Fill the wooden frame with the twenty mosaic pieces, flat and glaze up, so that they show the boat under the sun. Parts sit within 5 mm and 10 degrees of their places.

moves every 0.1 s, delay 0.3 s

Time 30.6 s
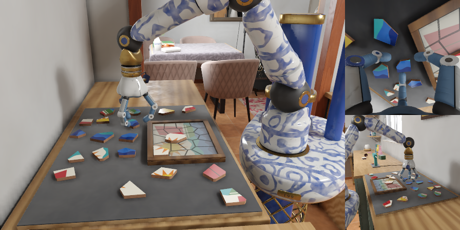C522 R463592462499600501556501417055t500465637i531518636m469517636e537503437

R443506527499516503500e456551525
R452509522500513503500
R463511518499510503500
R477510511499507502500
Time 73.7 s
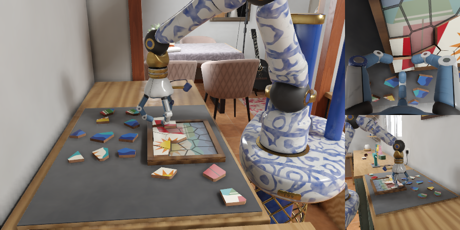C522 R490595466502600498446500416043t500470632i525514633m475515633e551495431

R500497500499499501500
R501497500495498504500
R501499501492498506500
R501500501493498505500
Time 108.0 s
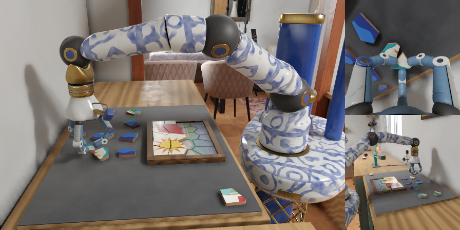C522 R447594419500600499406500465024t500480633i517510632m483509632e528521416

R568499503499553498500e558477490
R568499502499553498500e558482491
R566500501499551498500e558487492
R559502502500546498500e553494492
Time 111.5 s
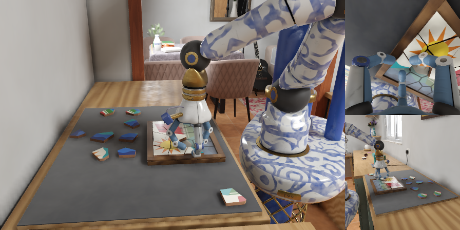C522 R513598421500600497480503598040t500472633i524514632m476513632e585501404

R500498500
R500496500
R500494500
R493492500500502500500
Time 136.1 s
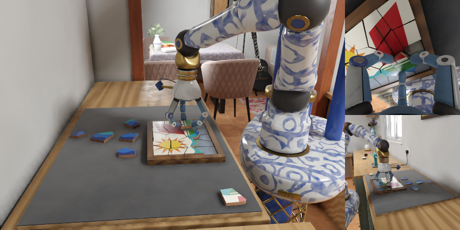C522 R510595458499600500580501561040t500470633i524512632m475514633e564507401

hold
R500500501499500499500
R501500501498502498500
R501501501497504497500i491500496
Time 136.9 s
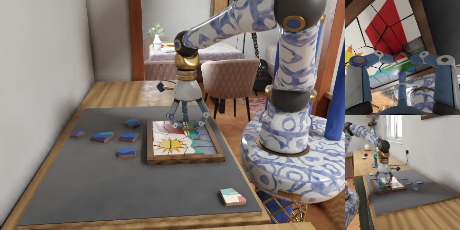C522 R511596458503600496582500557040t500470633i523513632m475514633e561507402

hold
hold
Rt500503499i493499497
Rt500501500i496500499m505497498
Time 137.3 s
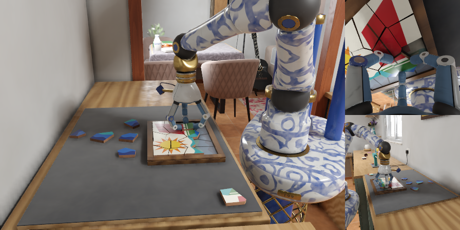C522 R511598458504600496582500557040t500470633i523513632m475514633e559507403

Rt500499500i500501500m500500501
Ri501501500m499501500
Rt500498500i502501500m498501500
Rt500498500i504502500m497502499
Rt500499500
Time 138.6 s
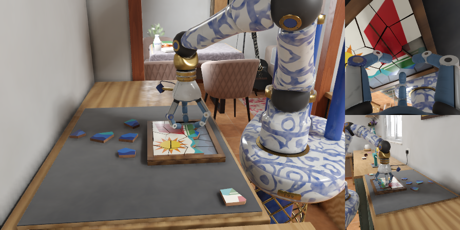C522 R512595457504600496581500558047t500468633i527515632m473516633e562507402

R514499442500473501500
R515500437499471501500
R516500436499471501500
R516500434499470501500
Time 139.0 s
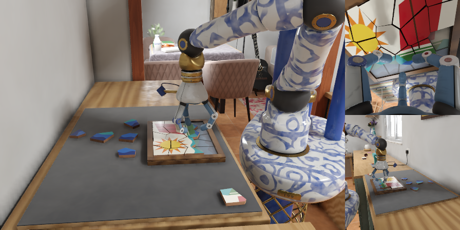C522 R515593442503600497565501576047t500468633i527515632m473516633e573506398

R516500434499470501500
R516500435499470501500e532506500
R516502435500471501500
R515505437500472501500
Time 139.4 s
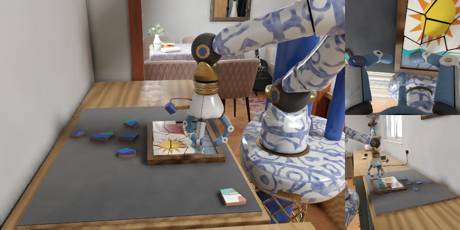C522 R522593415502600498527501596046t500469633i527515632m473516633e594508395

R514508444499474501500
R511510454499479501500
R507510469499486500500
R503509483499493500500
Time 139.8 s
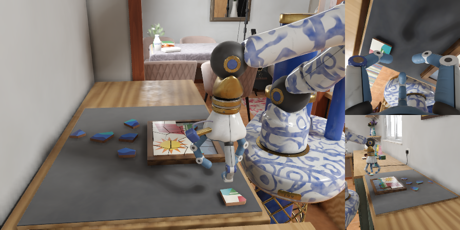C522 R529595385501600500481500598046t500469633i527515632m473516633e607512395

R501505494499497500500
R500502498
hold
hold
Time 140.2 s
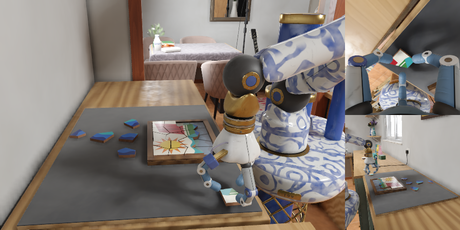C522 R531598377500600500467500595046t500469633i527515632m473516633e608514393

hold
R500500500t500499500
R500502500t500501500i497498499m503498499
R499504500i499500500m501499500
R499505500499500501500i497499499m502498498
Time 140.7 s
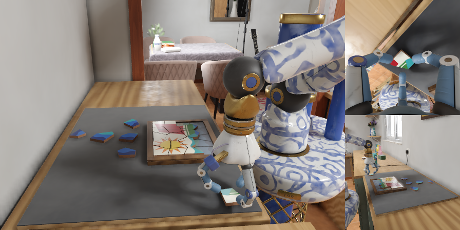C522 R531599376500600499467501595046t500469633i527515632m473516633e608513393

R500505500i501501501m499500500
R501504500500500500500
R500503500m499501501
hold
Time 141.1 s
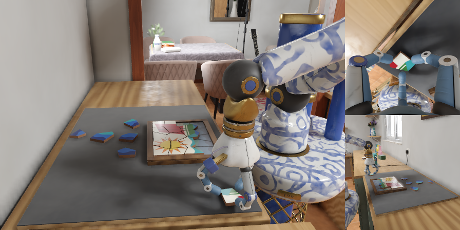C522 R531601376500600499467501595043t500470633i525515632m474514632e608514393

hold
hold
Rt500506500i495497500m504498500
hold
Rt500506500m504498500
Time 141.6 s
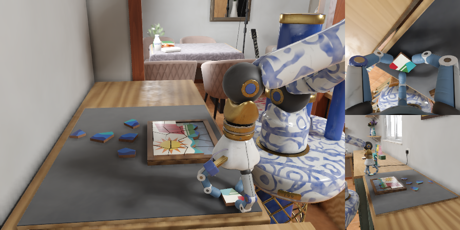C522 R531601376500600499467501595045t500470633i526515633m473515633e607514393

Rt500504500i495497500m504497500
Rt500498500i495497500m500499500
Rt500500499i498499499m502499499
Rt500502498i495498497m505497497
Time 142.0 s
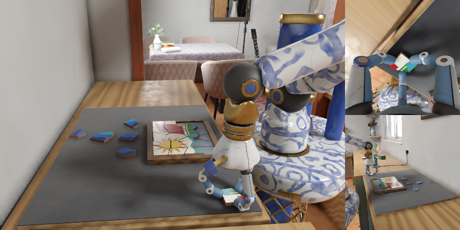C522 R531601376500600499467501595035t500475633i522513633m477514633e607514393

Rt500505497i493496495m508496496
R500498500t500503498i494497496m506497497
R500492500
R499486502500501500500
R499482505500503500500
R496483516500508500500e502496505
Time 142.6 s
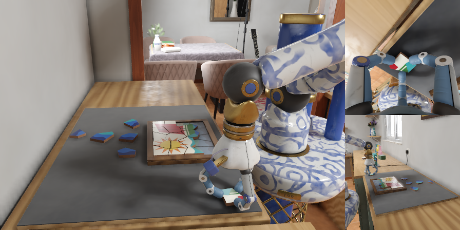C522 R531601376500600499468501595035t500475632i521512633m476513633e608514393

R492488532500516500500e499498503
R487494547500524500500e494498500
R484498559500530500500t500504498i493497496m507496496e488498498
R483499566500533500500t500505498m508496496e481498495
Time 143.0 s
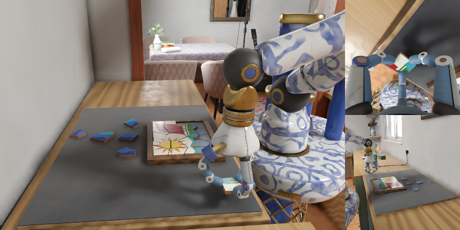C522 R530594381500600499476501597035t500474632i521512633m476513633e608512396

R483500568500535500500i492497496e473499494
R482500568501535500500e466499494
R482500568501535499500e458499495
R483500568501535499500
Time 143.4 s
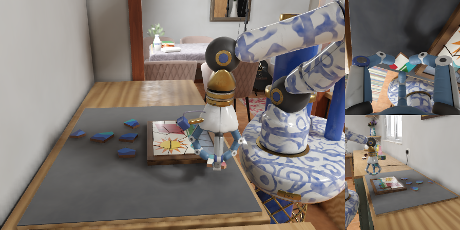C522 R523593406499600498520503598035t500475632i521512633m476513633e600510394

R483500568501535500500
R483500568501534500500
R483501566501534500500
R485503559501530500500
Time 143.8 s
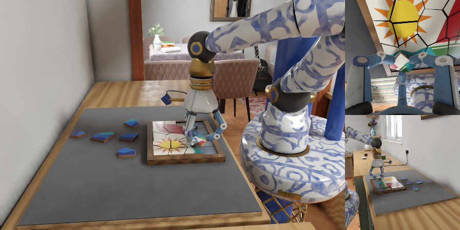C522 R517593431500600497560502580035t500475632i521512633m476513633e586509394

R488504548501524500500
R491504533501517500500
R494503519501510500500
R498502509501505500500
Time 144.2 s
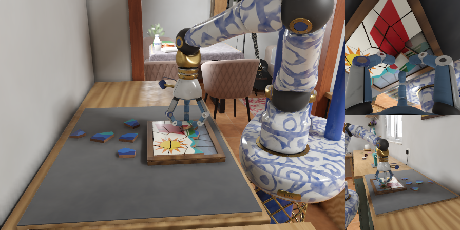C522 R510594458500600497591502542035t500475632i521512633m476513633e562508400

hold
R500500500501500500500
hold
hold
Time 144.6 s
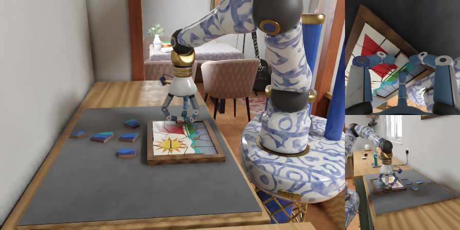C522 R508595468500600498597501526035t500475632i521512633m476513633e552509405

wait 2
R499501500
R499502500
R499503500500501500500
R500504500
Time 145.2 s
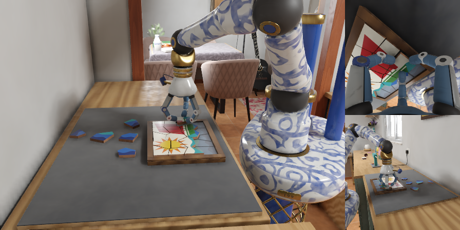C522 R508595468500600498597501526035t500475633i521512633m476513633e552509404

R500505500
R500504500
hold
hold
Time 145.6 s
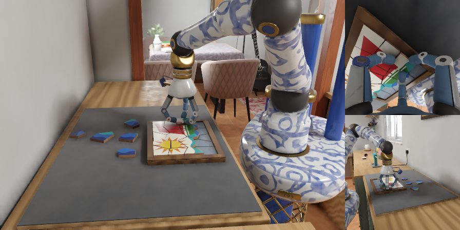C522 R507597468500600498597501525035t500475633i521512633m476513633e552510404

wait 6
Rt500503498i496499498m505497497
Rt500501500i499500500m501500500
Rt500499500i501500500m499500500
Rt500498500i502501500m498501500
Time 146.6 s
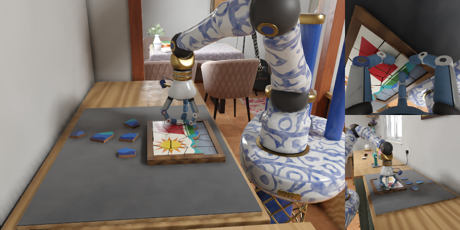C522 R507598468500600498597501525035t500475632i521512633m476513633e551510404

Rt500497500m497502500
Rt500496500i503502500m497502500
Rt500493502i508505503m493504505
Rt500493504i508505504m492505507
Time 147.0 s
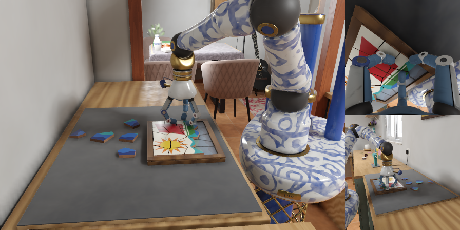C522 R507598468500600498597501525038t500473633i523512633m475514633e551510404

Ri506504503m491506507
Rm491506507
Rt500498501m490507506
Rt500498500m489507506
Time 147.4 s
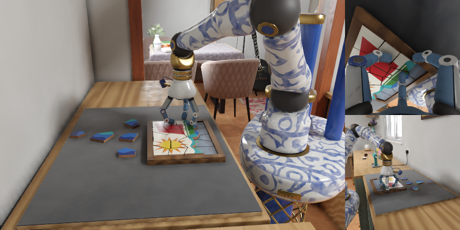C522 R507597468500600498597501525049t500467635i530516636m473515635e551510404

R501503499m489508506
R501502499t500499499m488508506
R501500499t500500501m487509506
R500496499
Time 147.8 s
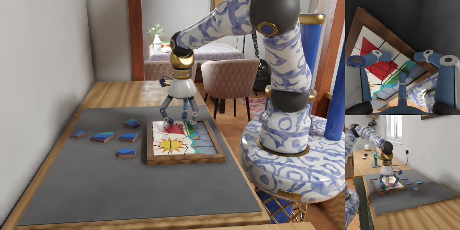C522 R507597468500600498597501525052t500465636i531517636m472516636e551510405

R497493498501495501500m488508504
R491490497500488501500
R482490495500477500500m504497497
R470494492500464500500m509494495
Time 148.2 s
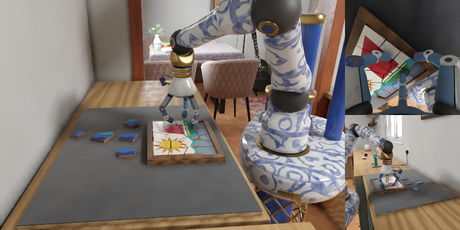C522 R507595468500600498597500526060t500465637i531517636m463522642e552509405

R463499489500454500500m510493495
R459500488499450500500
R458500487499448500500e483498519
R457500487499447501500e481502517
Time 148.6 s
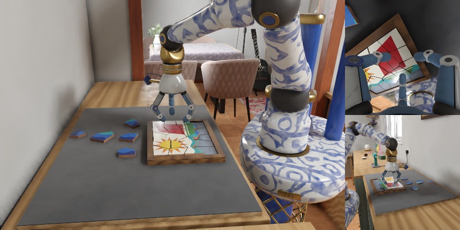C522 R496592464501600498572500570057t500465637i531517636m466520638e551505411

R458500487499447501500e480504516
R457500487499446501500e478506517
R458500487499447501500e477508516
R458501487498447501500e476511515
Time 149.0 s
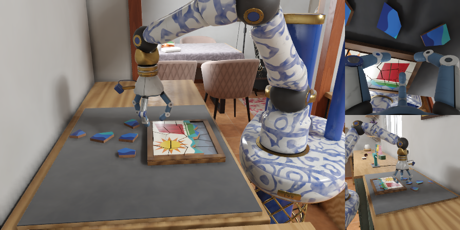C522 R480592460502600498512501599055t500465637i531517636m469518637e545505417

R458502488498448502500e475514515
R458504488499448502500
R463507489499453502500
R470510491499461501500
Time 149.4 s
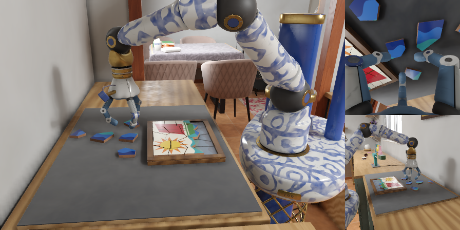C522 R460592454502600499431503573055t500465637i531517636m469518637e532511425

R479511494499473501500
R487509496499485501500
R494505498499493501500
R498503500500497501500
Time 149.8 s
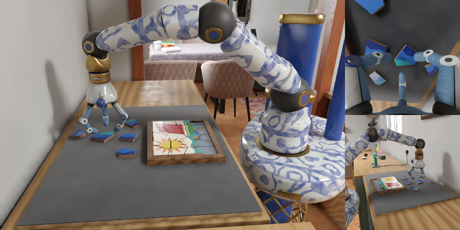C522 R447596450502600499403502524055t500465637i531517636m469518637e523518430

R500501500
hold
hold
hold
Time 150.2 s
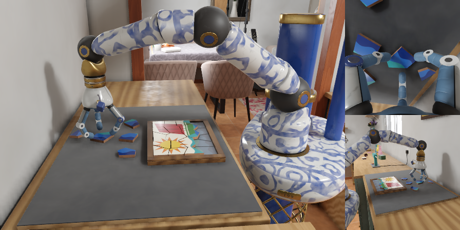C522 R445597450501600499401501517055t500465637i531517636m469518637e522519430

R500501500
R500502500
R501504500
R501504500
R500504500
R500504500
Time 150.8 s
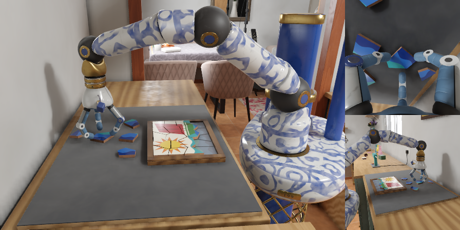C522 R445598450501600499401501517055t500465637i531517636m469518637e522519430

R500505500
R500504500
R500503500
hold
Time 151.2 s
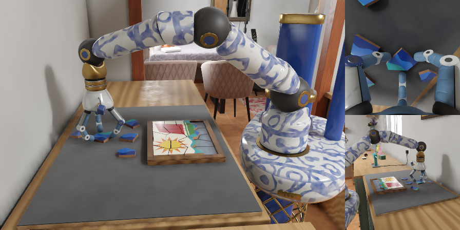C522 R446600450501600499401501517055t500465637i531517636m469518637e522520430

hold
R500500500
hold
Rt500502497i495498496m504498495
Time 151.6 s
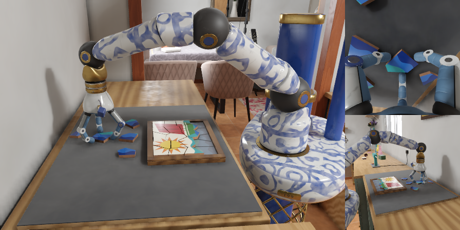C522 R446601450501600499401501517055t500465637i531517636m469518637e522520430

Rt500504496
Rm504498496
Rt500503498i497498499m504498499
Ri495497500m504498500
Rt500502500i500499500m501500500
Rt500502500
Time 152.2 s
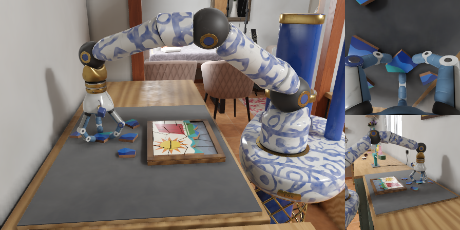C522 R446601450501600499401501517046t500468633i527516633m473515633e522520430

Rt500499501i497498498m503499499
Rt500501500i493497497m506496497
hold
R500498500t500502499
R500493500t500503499
R502488500500499500500i493497497m507497497
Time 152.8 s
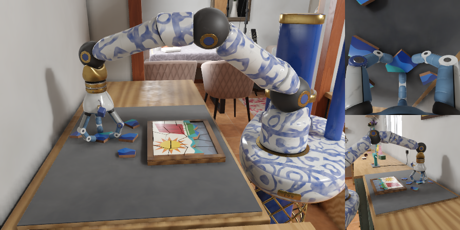C522 R446601450501600499401501517045t500469633i526514633m474515632e522520430

R505484499500497500500t500505498i492497497m508497497
R515484495500490500500m508496497
R530488490500478500500
R546493485500466500500i491496496m509496496e538465493
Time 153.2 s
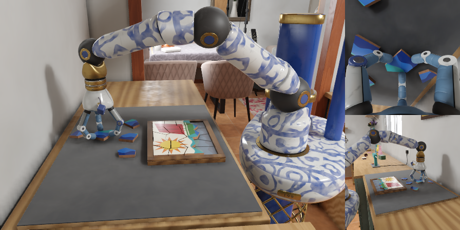C522 R446597449501600499401501516044t500468634i526514633m474514632e523518430

R558496482500456499500
R566498479500451499500
R568499478500449499500
R569499478501449499500
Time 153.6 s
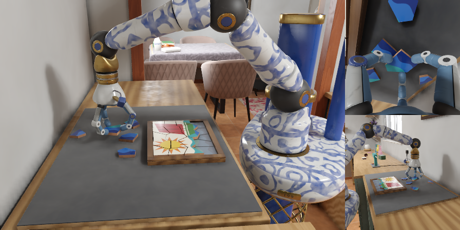C522 R461594445500600499402500479044t500469633i526514633m474515633e539504428

R569499478501448499500
R568499478500449499500
R566501479500450499500t500505497i491498496m508495496
R560502481501455499500
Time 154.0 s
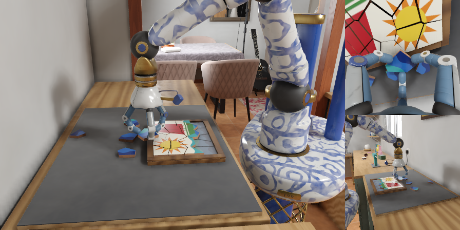C522 R489593436500600500443500418044t500469633i526513633m474515633e563489438

R549503484501463499500
R536503488500473499500
R520503493500485499500
R509502497500493498500
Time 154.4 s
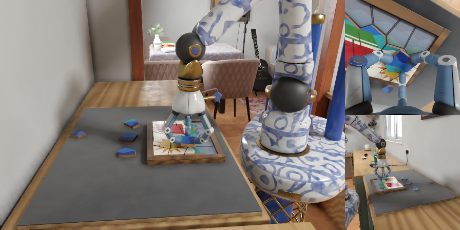C522 R516594427500600500508500400044t500469633i525513633m474515633e579485452

hold
Ri492499497
hold
hold
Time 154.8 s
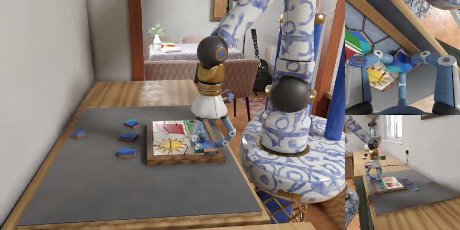C522 R524595425500600500528500404044t500469633i525513633m473515633e581484454

hold
R500499500
hold
R501498500500500501500
R502498500500502502500
R502499500500503502500
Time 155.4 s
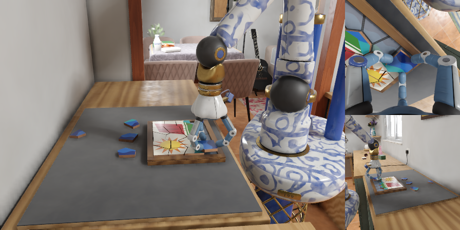C522 R524595425501600500528500404044t500469633i525514633m473515633e581484454

R501501500500502502500
R500502500
R500503501
R500505500
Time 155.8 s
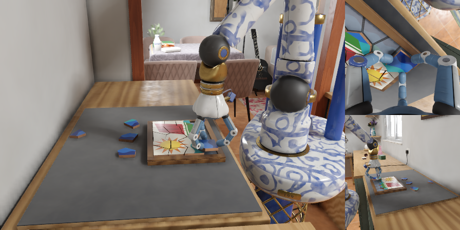C522 R524595425499600500525500403044t500469633i525514633m473515633e583484456

R500506500
R500505500
hold
hold
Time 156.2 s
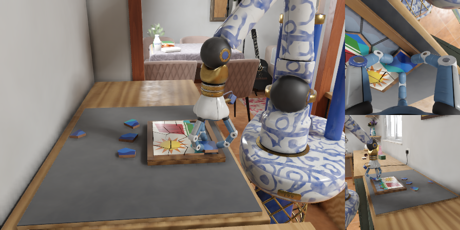C522 R524597425498600500525501403044t500469633i525514633m473515633e582484454

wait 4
Ri492500498m508493496
hold
Rt500503499i495500499m505496498
R500499500t500501500i500500499m501499500
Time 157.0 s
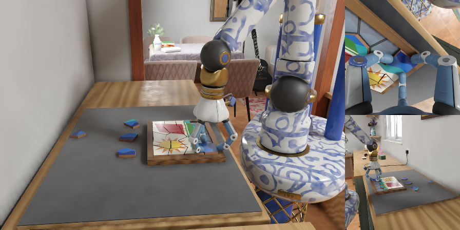C522 R524598425498600500525501403044t500469633i525514633m473515633e581484454

R500498500t500499501i501500500m500501500
R500497500i502501499m499501499
R500495500t500497503i503501500m498502501
R500493500t500498501i505503502m497502502
